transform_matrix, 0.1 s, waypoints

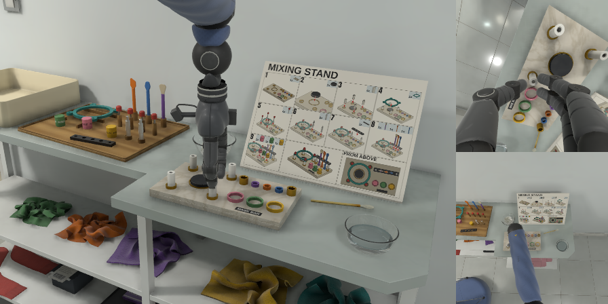R 703 -464 83, 6 3 -100, 71 71 6, 18, tips 0 -21 177, 15 19 178, -15 20 179. Base. Camera 133 -1138 518, 62 68 -40, 75 -66 3
matrix: -0.706 0.705 0.059 0.703 0.708 0.706 0.031 -0.464 -0.019 0.064 -0.998 0.083; gripper: 0.018; thumb: 0.000 -0.021 0.177; index: 0.015 0.019 0.178; middle: -0.015 0.020 0.179
base: 0.000 0.000 0.000

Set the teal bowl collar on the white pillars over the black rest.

matrix: -0.707 0.706 0.047 0.702 0.708 0.705 0.042 -0.457 -0.004 0.063 -0.998 0.093; gripper: 0.022; thumb: 0.000 -0.024 0.176; index: 0.015 0.023 0.178; middle: -0.015 0.023 0.178
base: 0.000 0.000 0.001
